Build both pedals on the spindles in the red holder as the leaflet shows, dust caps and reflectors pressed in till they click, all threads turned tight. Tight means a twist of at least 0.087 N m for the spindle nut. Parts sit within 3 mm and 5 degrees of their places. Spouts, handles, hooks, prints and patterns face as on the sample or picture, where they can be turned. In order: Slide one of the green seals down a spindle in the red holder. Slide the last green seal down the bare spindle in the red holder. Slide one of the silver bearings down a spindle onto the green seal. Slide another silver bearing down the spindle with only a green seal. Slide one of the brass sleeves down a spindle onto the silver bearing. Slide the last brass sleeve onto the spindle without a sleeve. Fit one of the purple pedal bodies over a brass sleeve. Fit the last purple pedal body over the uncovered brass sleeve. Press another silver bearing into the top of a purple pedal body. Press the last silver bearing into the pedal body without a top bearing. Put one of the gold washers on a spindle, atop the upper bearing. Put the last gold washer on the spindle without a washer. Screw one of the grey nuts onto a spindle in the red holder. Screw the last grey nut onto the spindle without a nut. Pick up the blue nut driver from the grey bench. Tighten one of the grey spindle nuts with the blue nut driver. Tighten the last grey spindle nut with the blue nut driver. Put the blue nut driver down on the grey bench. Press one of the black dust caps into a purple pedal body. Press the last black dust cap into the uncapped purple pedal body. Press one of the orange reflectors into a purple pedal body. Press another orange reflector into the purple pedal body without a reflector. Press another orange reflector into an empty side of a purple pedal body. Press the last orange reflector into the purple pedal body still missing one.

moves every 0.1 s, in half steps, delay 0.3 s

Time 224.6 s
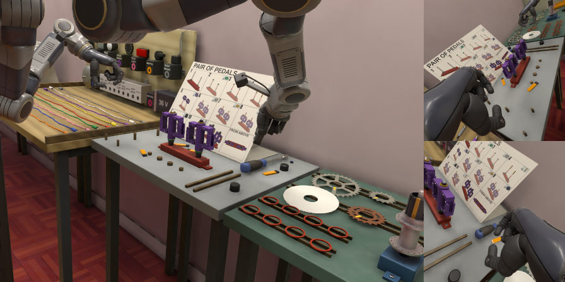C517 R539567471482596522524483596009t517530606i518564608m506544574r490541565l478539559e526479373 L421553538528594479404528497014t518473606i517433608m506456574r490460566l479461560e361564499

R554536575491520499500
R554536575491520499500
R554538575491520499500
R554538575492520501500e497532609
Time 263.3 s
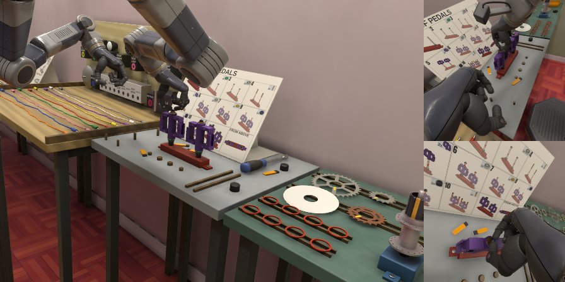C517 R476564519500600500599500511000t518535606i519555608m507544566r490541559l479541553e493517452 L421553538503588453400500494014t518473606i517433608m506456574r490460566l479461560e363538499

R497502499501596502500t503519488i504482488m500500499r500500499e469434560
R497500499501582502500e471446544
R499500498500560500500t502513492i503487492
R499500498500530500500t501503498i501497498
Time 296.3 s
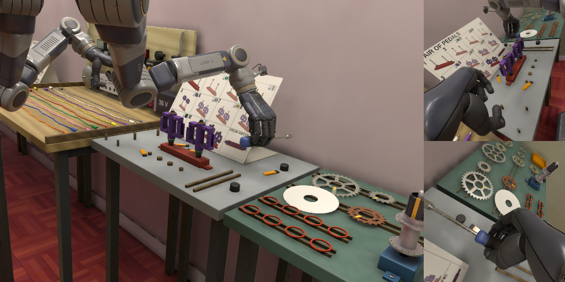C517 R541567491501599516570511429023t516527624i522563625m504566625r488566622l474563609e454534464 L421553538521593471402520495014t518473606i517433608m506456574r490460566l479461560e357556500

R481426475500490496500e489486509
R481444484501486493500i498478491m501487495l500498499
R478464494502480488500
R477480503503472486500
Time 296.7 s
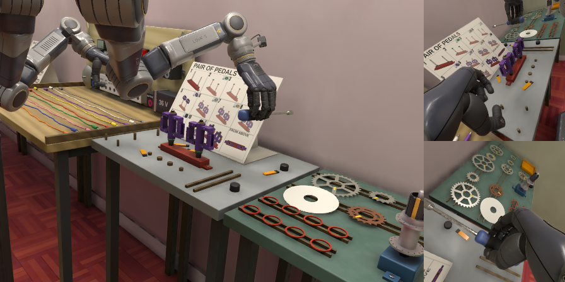C517 R537547484502599516572510431023t516527624i522563625m504566625r488566622l474563609e452531467 L421553538521593471402520495014t518473606i517433608m506456574r490460566l479461560e357556500

R479488506505470485500
R480490508506468483500
R480492508504468483500
R479494506504468483500
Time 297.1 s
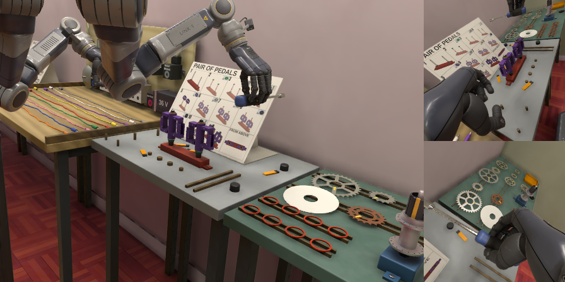C517 R532540484508598519583504445023t516527624i521563625m505566625r488566622l473562609e446535462 L421553538521593471402520495014t518473606i517433608m506456574r490460566l479461560e357556500

R479492506504470483500
R480492508506470483500
R480492508506468483500
R479492506504468483500
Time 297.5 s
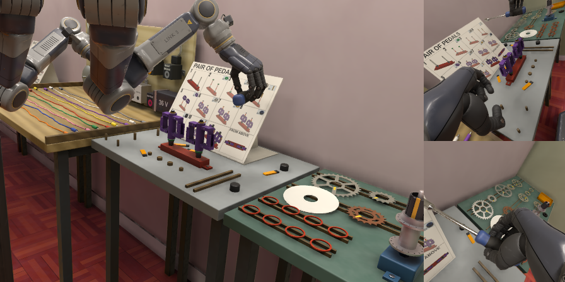C517 R528539487515596524594494467023t516527624i521563625m505566625r488566622l473562609e441543454 L421553538521593471402520496014t518473606i517433608m506456574r490460566l479461560e357556500

R477492507502470484500
R478492509499472483500
R479492511495474483500
R479492511490476480500
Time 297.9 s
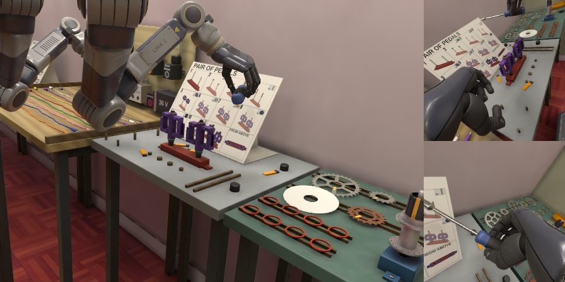C517 R523537489521593531598482489023t516527624i521563625m505566625r488566622l473563609e440550444 L421553538521593471402520495014t518473606i517433608m506456574r490460566l479461560e357556500

R478490509485480478500
R479490511480482478500
R477492512479482476500
R477492512479482476500
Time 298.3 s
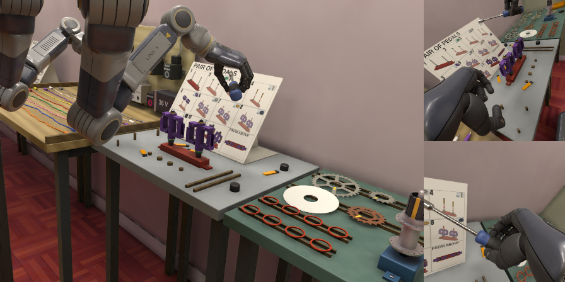C517 R519535492528591530594468510023t516527624i521563625m505566625r488566622l473563609e441555436 L421553538521593471402520495014t518473606i517433608m506456574r490460566l479461560e357556500

R477492512480482478500
R479492511482482477500
R478494509482482477500
R476494510480482478500
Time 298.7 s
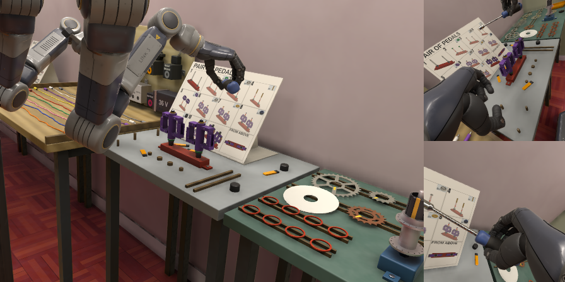C517 R514533495541589520585455528023t516527624i521563625m505566625r488566622l473563609e442557432 L421553538521593471402520495014t518473606i517433608m506456574r490460566l479461560e357556500

R476492510479484476500
R479492511481484475500
R479494511481482475500t498538483l501499500
R478494509482482477500
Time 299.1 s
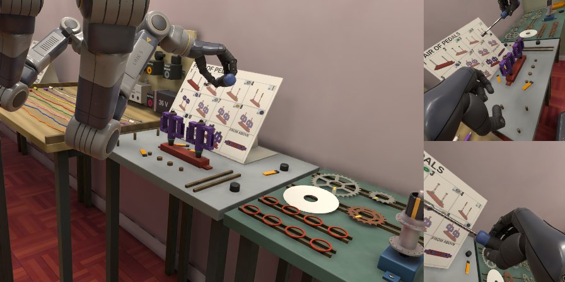C517 R510532498554583513571447547023t516527624i521563625m505566625r488566622l473563609e443559427 L421553538521593471402520495014t518473606i517433608m506456574r490460566l479461560e357556500

R478494509485484474500
R476494510487484473500
R477494507489484472500
R477494507490484470500
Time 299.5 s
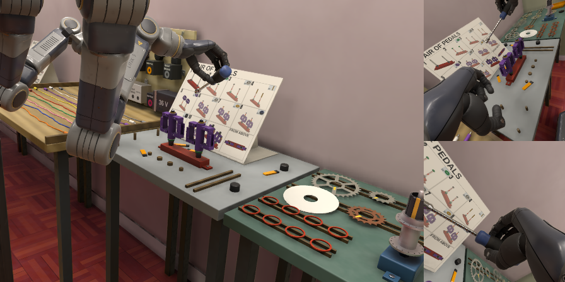C517 R505530500567573510553443563023t515527624i521563625m505566625r488566622l473563609e446561422 L421553538521593471402520495014t518473606i517433608m506456574r490460566l479461560e357556500

R477496507490484470500
R478496509490484470500
R478496509490484470500
R479494506490484471500
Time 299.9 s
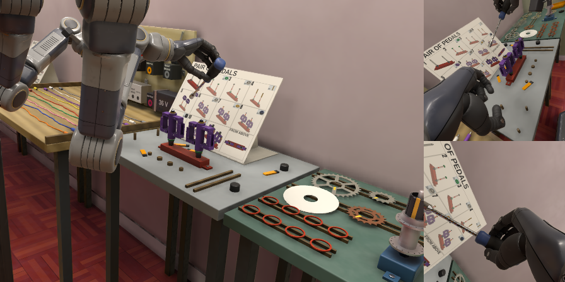C517 R501529503581557512531440574023t515527624i521563625m505566625r488566622l473564609e450563415 L421553538521593471402520495014t518473606i517433608m506456574r490460566l479461560e357556500

R479494506490484471500
R479496506490484470500
R479496506490484470500
R479494506490482470500
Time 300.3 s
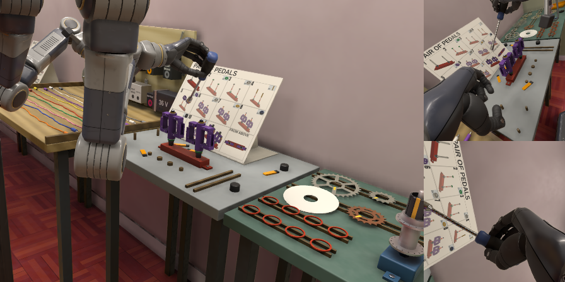C517 R496527506590539519508442581023t515527624i521563625m505566625r488566622l473564609e454564408 L421553538521593471402520495014t518473606i517433608m506456574r490460566l479461560e357556500

R481494508489482472500
R483494507488480477500
R483494505487478479500
R483494505484476483500
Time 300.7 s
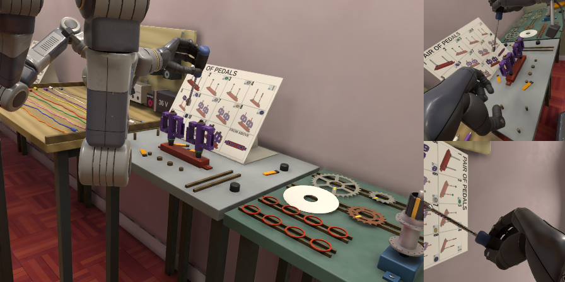C517 R491526508594519529484450585023t515527624i521563625m505566625r488566622l473564609e458564403 L421553538521593471402520495014t518473606i517433608m506456574r490460566l479461560e357556500

R483492505484474487500
R481492506483472490500
R483492505483470490500
R483490505482470488500t500538484l500498499
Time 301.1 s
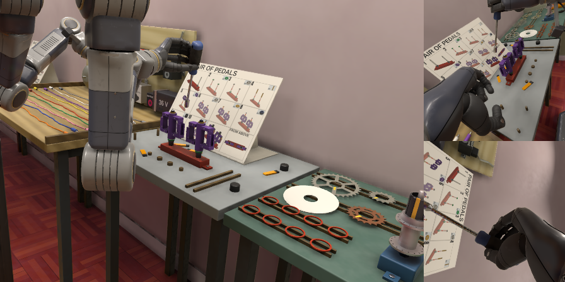C517 R487524511590510543463464586023t515527624i521563625m505566625r488566622l473564609e460564399 L421553538521593471402520495014t518473606i517433608m506456574r490460566l479461560e357556500

R483490505482470488500
R483490507483472490500
R481490508481472490500
R481490508480470489500
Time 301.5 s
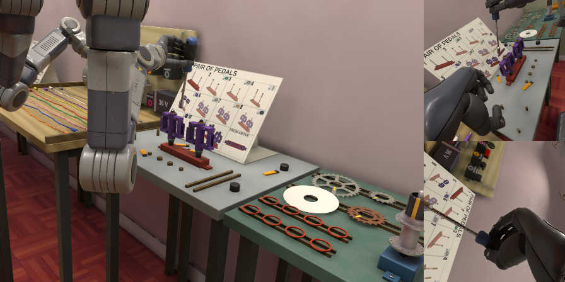C517 R483523513579510560443479579023t515527624i521563625m505566625r488566622l473563609e459564399 L421553538521593471402520495014t518473606i517433608m506456574r490460566l479461560e357556500

R481490508482468488500
R481490508483470490500e475494560
R483490505485474491500e477492561
R484492504488478492500
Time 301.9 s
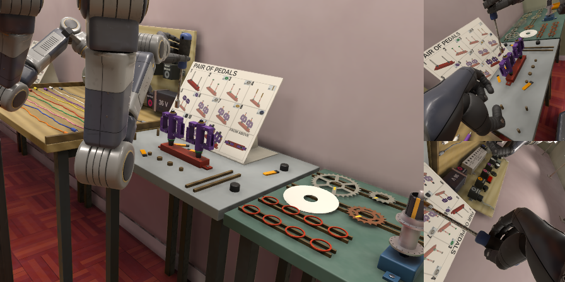C517 R479521516566514574426495567023t515527624i521563625m505566625r488566622l472563609e455564408 L421553538521593471402520495014t518473606i517433608m506456574r490460566l479461560e357556500

R492494501491486495500
R496494500495492498500
hold
hold
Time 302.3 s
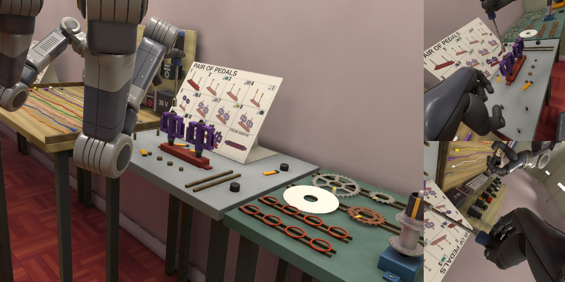C517 R475519518552518583415506552023t515527624i521563625m505566625r488566622l472563609e452563419 L421553538521593471402520495014t518473606i517433608m506456574r490460566l479461560e357556500

hold
hold
R498504496503500501500
R498510496507500501500
R500512496
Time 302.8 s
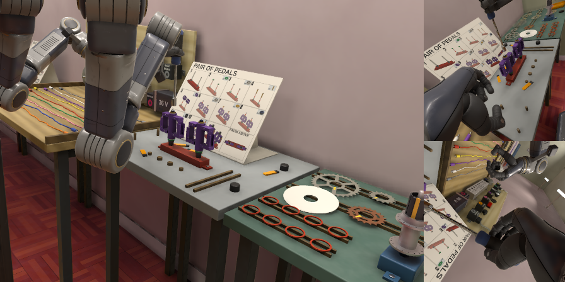C517 R475519518550519584414507550023t515527624i521563625m505566625r488566622l472563609e452562420 L421553538521593471402520495014t518473606i517433608m506456574r490460566l479461560e357556500

R500510496504500500500
hold
hold
hold
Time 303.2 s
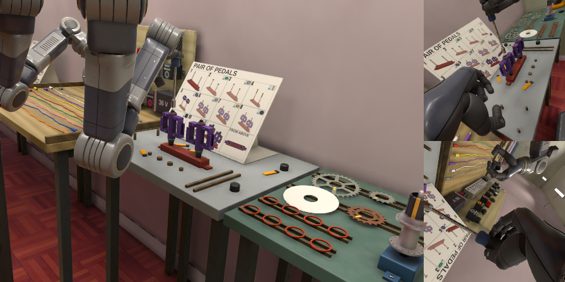C517 R475521518550517585414505550023t515527624i521563625m505566625r488566622l472563609e453564414 L421553538521593471402520495014t518473606i517433608m506456574r490460566l479461560e357556500

R498500496
hold
R498504496
R498506496
R499506498
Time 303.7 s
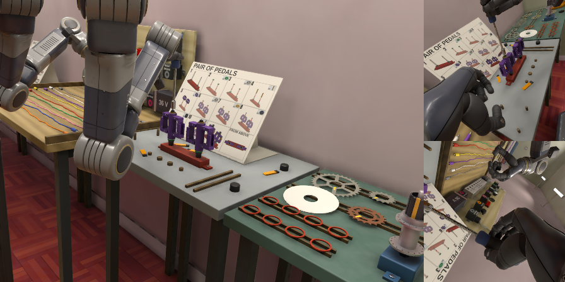C517 R474522518550516585414505550023t515527624i521563625m505566625r488566622l472563609e453564413 L421553538521593471402520495014t518473606i517433608m506456574r490460566l479461560e357556500

R499504498
hold
hold
R500500496
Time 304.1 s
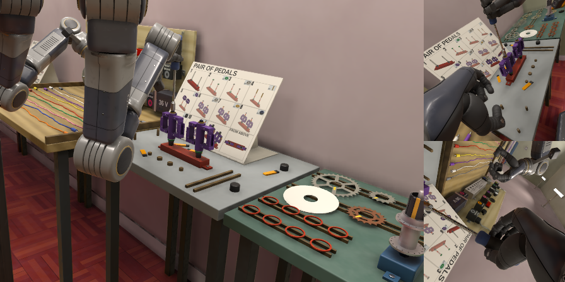C517 R474523518550516585414505550023t515527624i521563625m505566625r488566622l472563609e454564412 L421553538521593471402520495014t518473606i517433608m506456574r490460566l479461560e357556500

hold
R499500498500502500500
R497502499500514500500
R496502500500528500500
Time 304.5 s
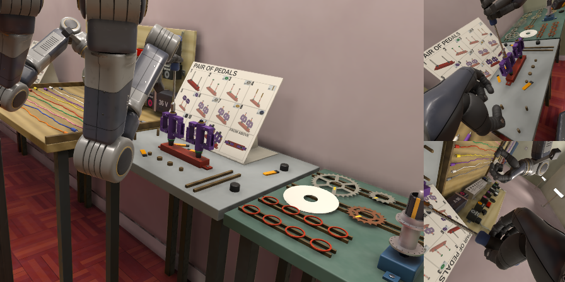C517 R474524518550516585414505550023t515527624i521563625m505566625r488566622l472563609e454564412 L421553538521593471402520495014t518473606i517433608m506456574r490460566l479461560e357556500

R496502500500534500500
R496500500500532500500
R499500498500522500500
R501500497
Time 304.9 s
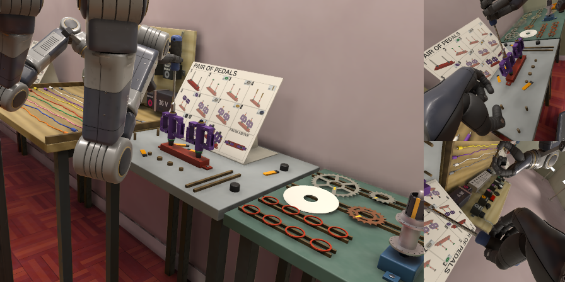C517 R474524519564516575423505564023t515526624i521563625m505566625r488566621l472563608e454564410 L421553538521593471402520495014t518473606i517433608m506456574r490460566l479461560e357556500

hold
hold
R498502501500516500500t501539483m500488495r500494498l501500500
R495504504498530501500
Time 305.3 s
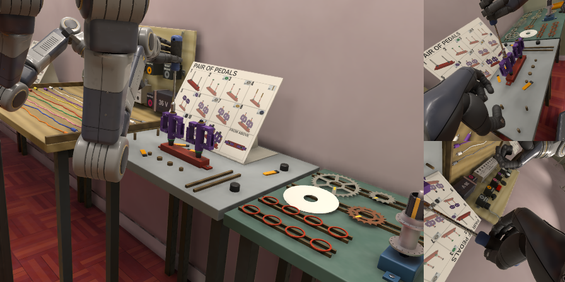C517 R474524519570516569429504571023t515526624i521562625m505566625r488566621l472562608e453564410 L421553538521593471402520495014t518473606i517433608m506456574r490460566l479461560e357556500

R496502502498524501500
hold
R501502497
hold
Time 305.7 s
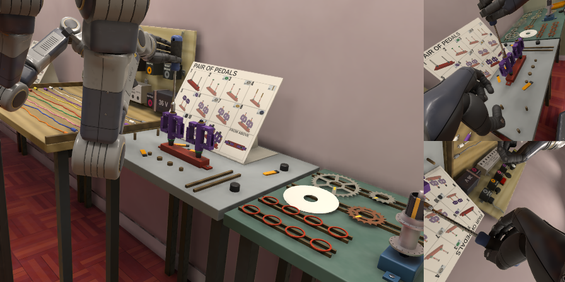C517 R474524519579516559440504580023t515525624i520562625m504565625r487565621l473563608e451563413 L421553538521593471402520495014t518473606i517433608m506456574r490460566l479461560e357556500

R501502497499504498500
R498502501499518498500
R497502503498528501500
R498502501498522501500
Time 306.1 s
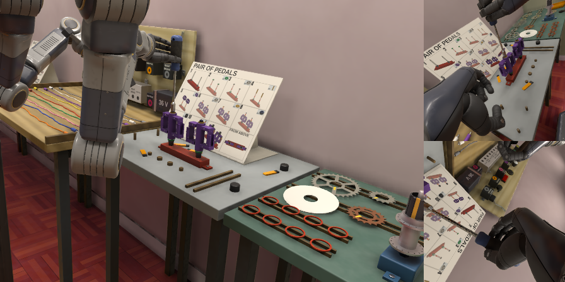C517 R474524519580516558441504581023t515525624i520562625m504565625r487565621l473563608e450563413 L421553538521593471402520496014t518473606i517433608m506456574r490460566l479461560e357556500

hold
Rt502540483i500481492r501496499l499500500
hold
R501502497500504500500
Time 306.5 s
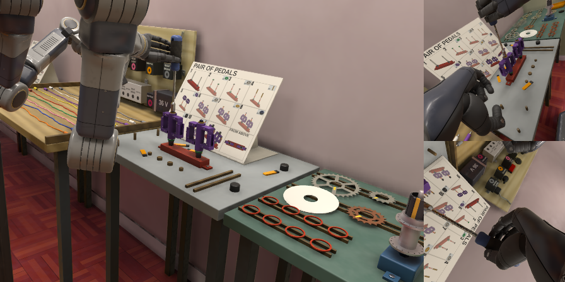C517 R473524519587516546452505588023t514525624i520562625m504565625r487565621l473562608e447562416 L421553538521593471402520495014t518473606i517433608m506456574r490460566l479461560e357556500

R500504500500518500500e476492514
R499504503498530501500
R498502501498522501500
hold
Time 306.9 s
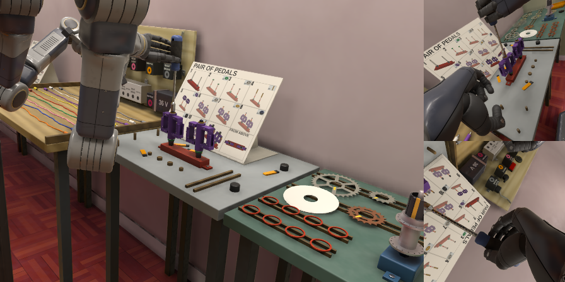C517 R474524519589516542457504590023t515525624i522562625m504565625r488565621l472562608e445562417 L421553538521593471402520496014t518473606i517433608m506456574r490460566l479461560e357556500

hold
hold
R500504500498518501500t503540482m500489496
R500504504498532501500
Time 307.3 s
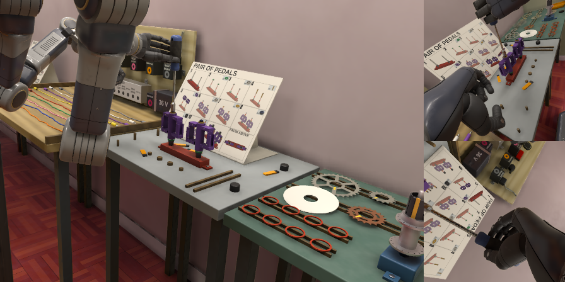C517 R474524520593516534465504594023t515525624i522562625m504565625r488565621l472563608e442561420 L421553538521593471402520495014t518473606i517433608m506456574r490460566l479461560e357556500

R499502503497524499500
hold
hold
hold
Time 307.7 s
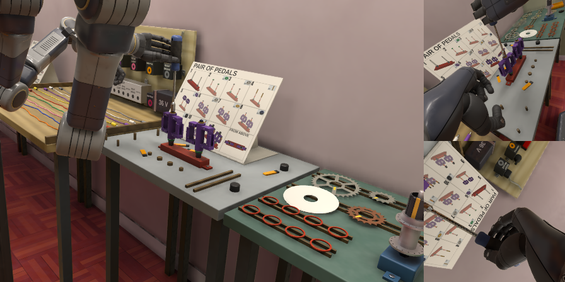C517 R473524520597516520479505598023t515525624i522562625m503565625r488565621l472563608e438558424 L421553538521593471402520495014t518473606i517433608m506456574r490460566l479461560e357556500

R502502499501518502500
R501502502500532500500
R499502503498524501500
hold
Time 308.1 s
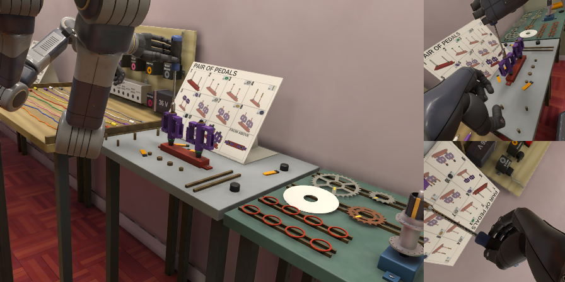C517 R474524520598516515484504599023t515525624i522562625m503565625r488565621l472563608e436558426 L421553537521593471402520496014t518473606i517433608m506456574r490460566l479461560e357556500

hold
hold
R502502495500498500500
R500502496500494500500
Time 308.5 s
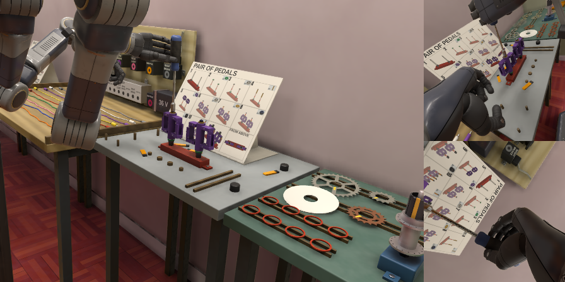C517 R474524520599516505494504600023t515525624i522562624m503565625r488565621l472563608e434556429 L421553538521593471402520495014t518473606i517433608m506456574r490460566l479461560e357556500

R500500494498486501500
R501496493498480501500
R503492492500480500500
R503486490500480500500
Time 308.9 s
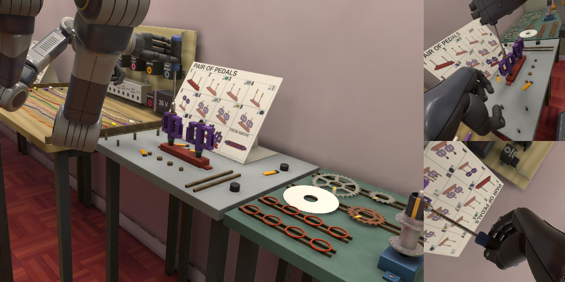C517 R474524520598516511488504599023t515525624i522562625m503565625r488565621l472563608e435557427 L421553538521593471402520495014t518473606i517433608m506456574r490460566l479461560e357556500

R504484490500480500500
R507484486500478500500
R512488482500474500500
R517492478500470500500
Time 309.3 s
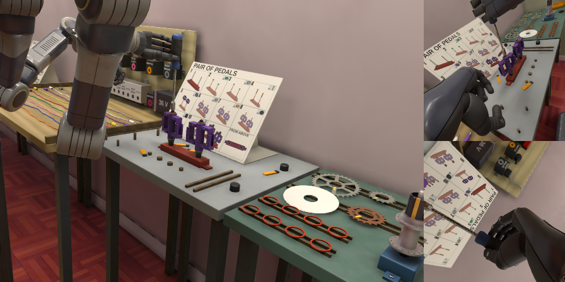C517 R474522519595516526473505596023t516526624i522562625m503566625r488566621l472563608e439559423 L421553538521593471402520495014t518473606i517433608m506456574r490460566l479461560e357556500

R521496476500468500500
R520496475500466500500
R520496475500466500500
R521496476500466500500
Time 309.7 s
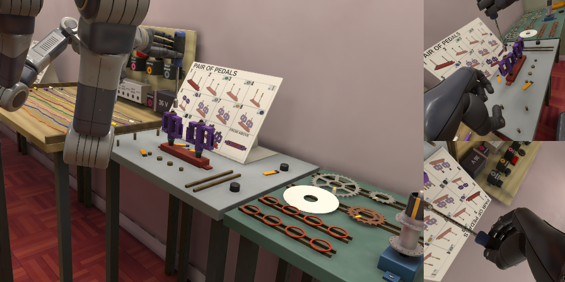C517 R477520516587516546452505588023t516526624i522562625m503566625r488566621l472563608e446562417 L421553538521593471402520495014t518473606i517433608m506456574r490460566l479461560e357556500

R521498476500466500500
R521498476501464502500i498480492m501488496l501499500
R521498476501464502500
R521498476500464500500
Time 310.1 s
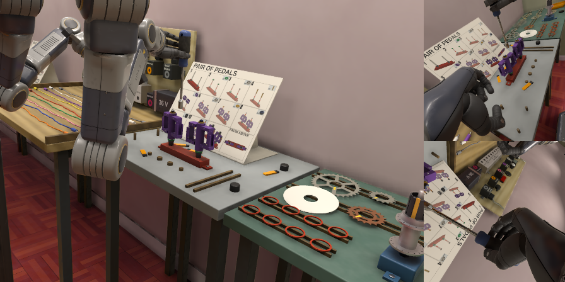C517 R481520512573516567432506573023t516526624i522562625m503566625r488566621l472563608e453564411 L421553538521593471402520495014t518473606i517433608m506456574r490460566l479461560e357556500

R520498479500464500500
R520496479500464500500
R520498479500464500500e500490558
R520498479501466502500e506486567
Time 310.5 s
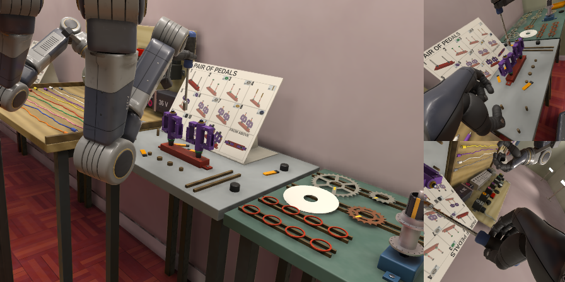C517 R486520508552517584415505552023t516526624i521563625m504566625r488566621l473563609e455564412 L421553538521593471402520495014t518473606i517433608m506456574r490460566l479461560e357556500

R520498479501466502500e516482571
R521498478500464500500e529480570
R522498480500464500500e542478561
R522498480500466500500e552480548
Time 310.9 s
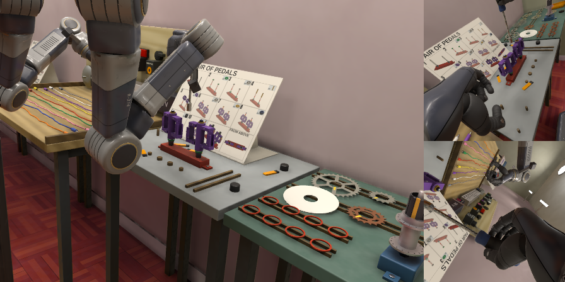C517 R489519504528516595404505528023t516526624i521563625m504566625r488566621l473563609e456561425 L421553538521593471402520495014t518473606i517433608m506456574r490460566l479461560e357556500

R522498480500466500500e557480535
R523498482500464500500e569484515
R523498482500464500500e583490486
R522498480500466500500e591494463
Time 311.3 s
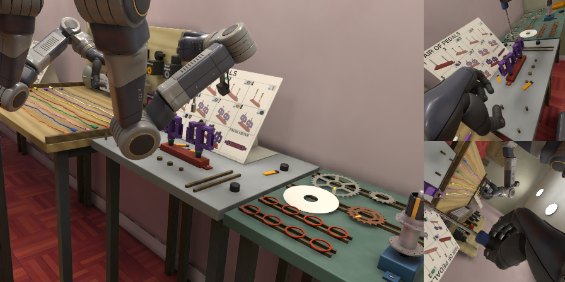C517 R493519500502516599400505501023t516526624i521563625m504566625r488566621l473563609e467557436 L421553538521593471402520495014t518473606i517433608m506456574r490460566l479461560e357556500

R522500480500470500500e582492458
R519500484500476500500e568488461
R511500489500482500500e549488471
R506500493500490500500e530490483
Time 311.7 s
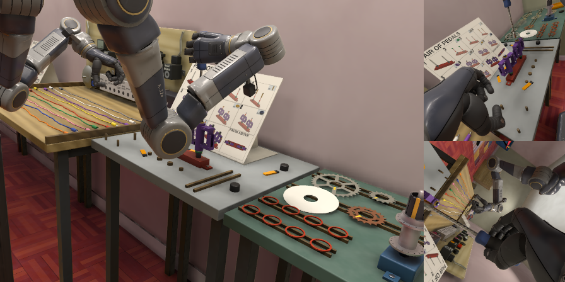C517 R497519497476516596403505475023t516526624i521563625m504566625r488566621l473563609e485555430 L421553538521593471402520495014t518473606i517433608m506456574r490460566l479461560e357556500

R502500495500496500500e514494492
Rt501539483i499478491m501487495
R499498498
R499498498500500500500
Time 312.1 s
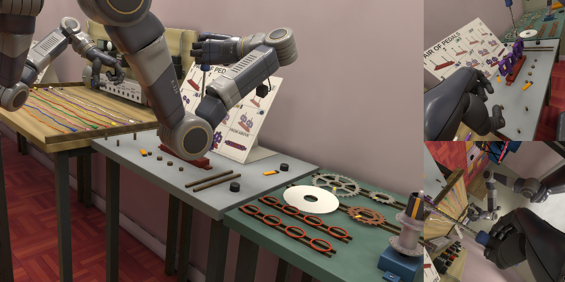C517 R499519495468516593406505467023t516526624i521563625m504566625r488566621l473563609e492553425 L421553538521593471402520496014t518473606i517433608m506456574r490460566l479461560e357556500

hold
R499502498499500498500
R500508500501500497500e505502491
R500510500501500497500e505502487
R499510498e504502488
